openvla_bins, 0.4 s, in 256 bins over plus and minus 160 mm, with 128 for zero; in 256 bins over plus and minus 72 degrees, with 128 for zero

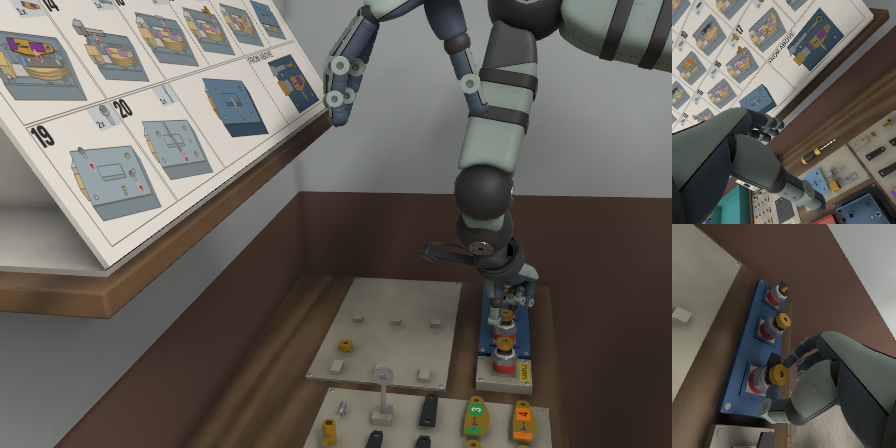R 247 137 946, 6 94 34, 64 -30 71, 17, tips 14 19 90, 14 59 92, 5 38 53, -9 36 47. L 53 -87 477, 6 94 34, 99 -3 -10, 81, tips 13 10 103, 18 -89 104, 3 -89 105, -11 -90 102. Base. Camera 1320, -6 -94 -34

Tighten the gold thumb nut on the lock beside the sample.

128 127 129 123 56 102 52 128 128 128 128 128 128 128 128 133 128 127 134 128 128 128 128 128 128 255 128 128 128 128 128 128 128 128 128 128 128 128 128 128 128
